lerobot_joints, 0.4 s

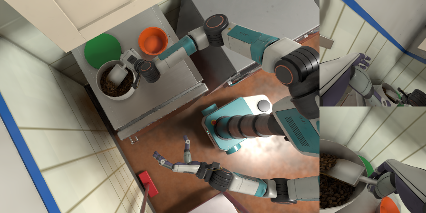R joints 7 54 -13 85 2 -76 83, 444 -610 117, 2 -26 -97, 35 -90 25, 6, tips 14 37 121, 23 60 122, 6 57 121, -8 28 64, -17 31 56. L joints 19 9 -40 109 33 -35 65, 470 -168 317, 0 -96 -26, -99 3 -13, 93, tips 20 20 118, 24 -117 111, 5 -107 122, -13 -105 120, -28 -102 98. Torso joints 592. Camera 478 -232 1207, -6 -10 -99, -87 50 0
{"right_j1.pos": 6.9, "right_j2.pos": 53.6, "right_j3.pos": -13.5, "right_j4.pos": 85.4, "right_j5.pos": 2.1, "right_j6.pos": -75.7, "right_j7.pos": 82.7, "right_grip.pos": 7, "right_thumb_x.pos": 14.3, "right_thumb_y.pos": 37.2, "right_thumb_z.pos": 121.4, "right_index_x.pos": 23.0, "right_index_y.pos": 59.7, "right_index_z.pos": 121.9, "right_middle_x.pos": 6.2, "right_middle_y.pos": 57.1, "right_middle_z.pos": 121.2, "right_ring_x.pos": -7.8, "right_ring_y.pos": 28.4, "right_ring_z.pos": 64.3, "right_little_x.pos": -16.7, "right_little_y.pos": 30.9, "right_little_z.pos": 56.4, "left_j1.pos": 19.4, "left_j2.pos": 9.4, "left_j3.pos": -39.7, "left_j4.pos": 108.9, "left_j5.pos": 32.6, "left_j6.pos": -34.7, "left_j7.pos": 64.8, "left_grip.pos": 100, "left_thumb_x.pos": 19.8, "left_thumb_y.pos": 20.4, "left_thumb_z.pos": 117.7, "left_index_x.pos": 23.9, "left_index_y.pos": -117.5, "left_index_z.pos": 111.4, "left_middle_x.pos": 5.2, "left_middle_y.pos": -106.8, "left_middle_z.pos": 121.6, "left_ring_x.pos": -12.5, "left_ring_y.pos": -104.8, "left_ring_z.pos": 119.9, "left_little_x.pos": -28.4, "left_little_y.pos": -101.5, "left_little_z.pos": 98.4, "t1.pos": 591.6}

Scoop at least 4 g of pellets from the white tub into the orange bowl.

{"right_j1.pos": 2.4, "right_j2.pos": 55.3, "right_j3.pos": -10.7, "right_j4.pos": 88.2, "right_j5.pos": 2.9, "right_j6.pos": -71.9, "right_j7.pos": 88.3, "right_grip.pos": 0, "right_thumb_x.pos": 18.4, "right_thumb_y.pos": 60.2, "right_thumb_z.pos": 110.4, "right_index_x.pos": 21.0, "right_index_y.pos": 46.4, "right_index_z.pos": 117.3, "right_middle_x.pos": 5.7, "right_middle_y.pos": 49.2, "right_middle_z.pos": 117.5, "right_ring_x.pos": -8.1, "right_ring_y.pos": 28.6, "right_ring_z.pos": 63.6, "right_little_x.pos": -16.0, "right_little_y.pos": 30.9, "right_little_z.pos": 57.3, "left_j1.pos": 19.4, "left_j2.pos": 9.4, "left_j3.pos": -39.7, "left_j4.pos": 109.0, "left_j5.pos": 32.6, "left_j6.pos": -34.8, "left_j7.pos": 64.8, "left_grip.pos": 100, "left_thumb_x.pos": 19.9, "left_thumb_y.pos": 20.5, "left_thumb_z.pos": 117.7, "left_index_x.pos": 24.0, "left_index_y.pos": -117.5, "left_index_z.pos": 111.4, "left_middle_x.pos": 4.9, "left_middle_y.pos": -106.7, "left_middle_z.pos": 121.2, "left_ring_x.pos": -12.5, "left_ring_y.pos": -104.9, "left_ring_z.pos": 120.5, "left_little_x.pos": -28.4, "left_little_y.pos": -101.5, "left_little_z.pos": 98.4, "t1.pos": 590.9}
